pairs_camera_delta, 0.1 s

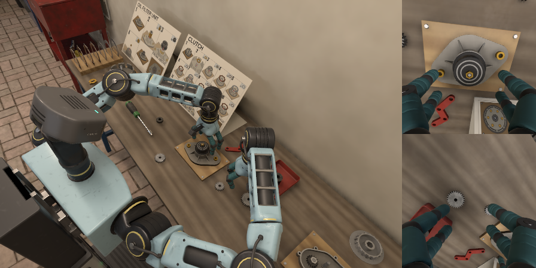R 139 157 808, -5 64 76, -99 -14 6, 55, tips 18 -36 131, 19 35 131, -19 35 131, -19 -35 131. L 21 30 984, -5 64 76, -68 -58 44, 87, tips 19 51 131, 19 -52 132, -19 -51 131, -19 51 131. Base. Camera 850, 5 -64 -76

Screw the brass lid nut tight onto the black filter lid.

R: position x=+0 y=+0 z=+0 thumb thumb_x=+0 thumb_y=+0 thumb_z=+0 index index_x=+0 index_y=+0 index_z=+0 middle middle_x=+0 middle_y=+1 middle_z=+0 ring ring_x=+0 ring_y=+0 ring_z=+0 | L: position x=-1 y=+5 z=+6 rotation rx=+0.1 ry=-1.0 rz=-1.1 grip=-18 thumb thumb_x=+0 thumb_y=-12 thumb_z=-9 index index_x=+0 index_y=+11 index_z=-6 middle middle_x=+0 middle_y=+12 middle_z=-8 ring ring_x=+0 ring_y=-12 ring_z=-9 | base forward=+0 left=+0 turn_left=+0.0
